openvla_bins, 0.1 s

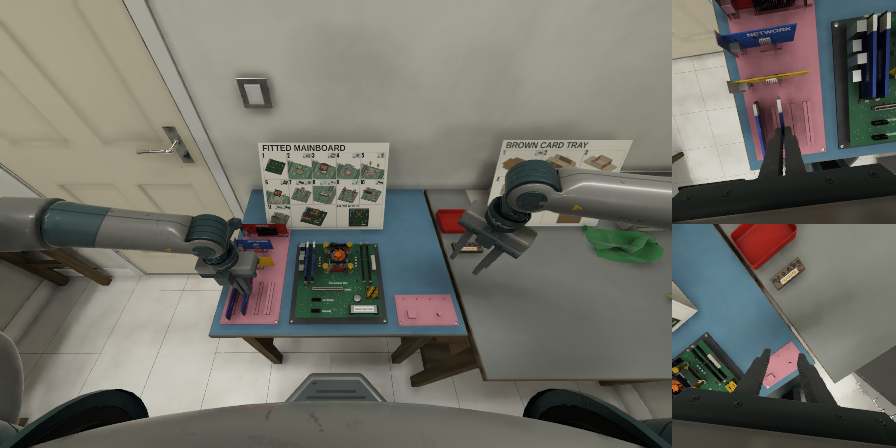R 330 95 619, 0 61 79, 71 56 -43, 50. L -253 183 688, 0 61 79, 100 -1 0, 5. Base. Head 0 52. Camera 719, 0 -61 -79

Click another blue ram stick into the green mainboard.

128 128 128 128 128 128 99 145 121 127 128 128 128 0 128 128 128 128 128
